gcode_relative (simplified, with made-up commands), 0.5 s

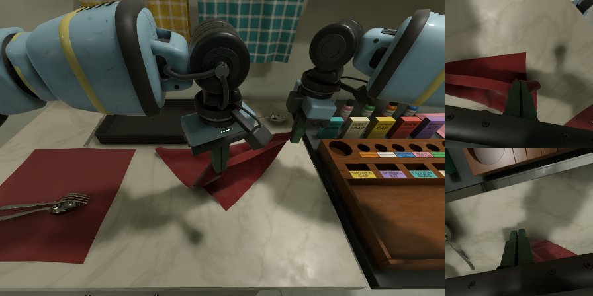R 579 -178 893, -1 7 -100, -100 1 1, 2. L 475 6 910, 0 0 -100, -43 90 -1, 2. Base. Head 0 45. Camera 228 0 1204, 71 0 -71, 0 -100 0

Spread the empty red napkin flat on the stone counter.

T1 G91 G1 X-5.1 Y4.2 Z60.1 A0.0 B0.0 C0.0 S0.0
T2 G91 G1 X27.8 Y21.9 Z58.9 A0.2 B0.3 C-10.2 S0.0
